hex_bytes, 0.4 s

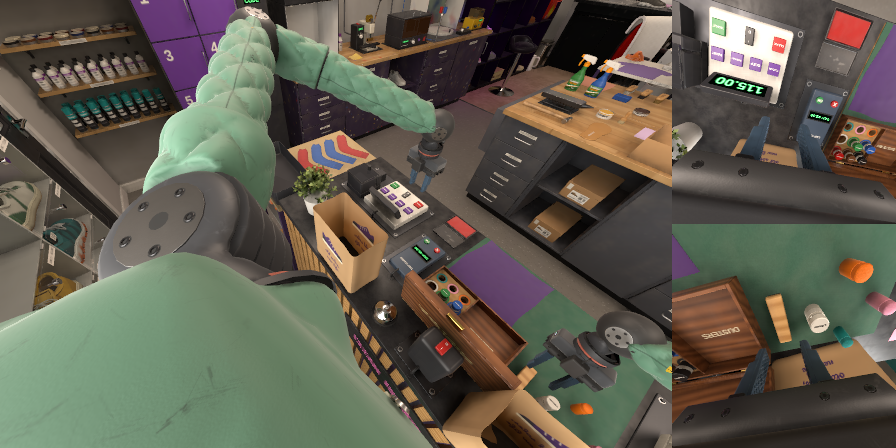R 506 704 101, -29 94 -18, 55 1 -84, 44. L 276 560 638, 0 100 0, 57 0 -82, 40. Base. Head 55 50. Camera 1692, -1 77 64, 100 1 0

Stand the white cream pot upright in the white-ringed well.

818AA990A80080080099A7FE8007FF800800800A32800800800800800
